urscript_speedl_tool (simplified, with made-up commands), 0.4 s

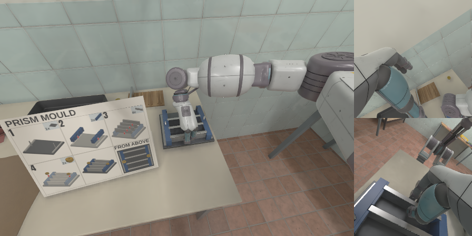R 50 526 357, 2 100 0, 16 -1 -99, 6, tips 21 44 152, 30 71 154, 6 72 154. L -36 -14 463, 0 100 0, 20 0 -98, 119, tips 22 14 152, 30 -130 154, 6 -130 154. Base. Head -11 49. Camera 574, 0 75 66, 100 0 0

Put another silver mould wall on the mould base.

right: speedl(in_tool([0.000, 0.001, 0.010, 0.00, 0.00, 0.00]), a=5)
right: rq_move(240)
right: set_thumb([-0.008, -0.060, 0.022])
right: set_index([0.001, 0.043, 0.018])
right: set_middle([-0.001, 0.022, 0.010])
left: speedl(in_tool([0.000, 0.000, 0.000, 0.00, 0.00, 0.00]), a=5)
left: rq_move(0)
left: set_thumb([0.000, 0.000, 0.000])
left: set_index([0.000, 0.000, 0.000])
left: set_middle([0.000, 0.000, 0.000])
set_base([0.000, 0.000, 0.000])
set_head([0.00, 0.00])
